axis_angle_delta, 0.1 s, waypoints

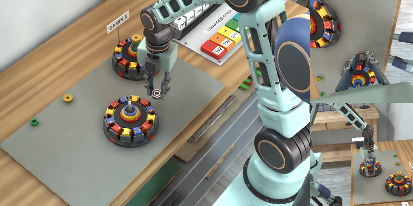R 452 -68 78, 0 0 -100, -95 -30 0, 30. Base. Camera -117 623 1106, 41 -49 -77, -77 -64 0

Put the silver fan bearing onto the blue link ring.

position: 0.2 2.6 4.5; rotation: -0.62 -0.05 0.78 0.3; gripper: 0.0
base: 0.0 0.1 0.0
